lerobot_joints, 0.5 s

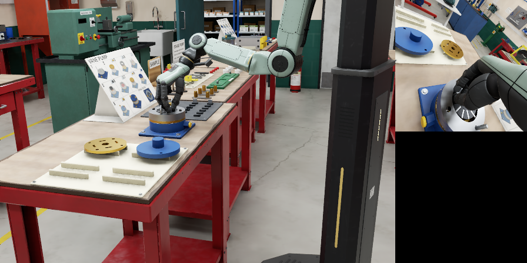R joints -6 3 101 35 -81 -57, 523 176 97, 3 8 -100, 43 90 8, 1, tips 20 46 149, 31 67 150, 8 67 150, -13 52 67. Torso joints 813. Base. Camera -507 1352 490, 58 -76 -30, -80 -60 -2
{"j1.pos": -5.6, "j2.pos": 3.4, "j3.pos": 100.8, "j4.pos": 35.3, "j5.pos": -81.4, "j6.pos": -57.0, "grip.pos": 1, "thumb_x.pos": 19.8, "thumb_y.pos": 46.4, "thumb_z.pos": 148.9, "index_x.pos": 30.7, "index_y.pos": 67.1, "index_z.pos": 150.1, "middle_x.pos": 8.4, "middle_y.pos": 66.8, "middle_z.pos": 150.2, "ring_x.pos": -13.5, "ring_y.pos": 52.1, "ring_z.pos": 67.2, "t1.pos": 813.5, "forward.pos": 0.0, "left.pos": 0.0, "turn_left.pos": 0.0}

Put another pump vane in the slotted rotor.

{"j1.pos": -5.6, "j2.pos": 3.5, "j3.pos": 101.7, "j4.pos": 35.2, "j5.pos": -82.2, "j6.pos": -56.4, "grip.pos": 17, "thumb_x.pos": 19.9, "thumb_y.pos": 34.1, "thumb_z.pos": 148.6, "index_x.pos": 30.7, "index_y.pos": 77.3, "index_z.pos": 150.1, "middle_x.pos": 8.5, "middle_y.pos": 77.2, "middle_z.pos": 149.3, "ring_x.pos": -13.5, "ring_y.pos": 50.1, "ring_z.pos": 72.2, "t1.pos": 813.4, "forward.pos": 0.0, "left.pos": 0.0, "turn_left.pos": 0.0}
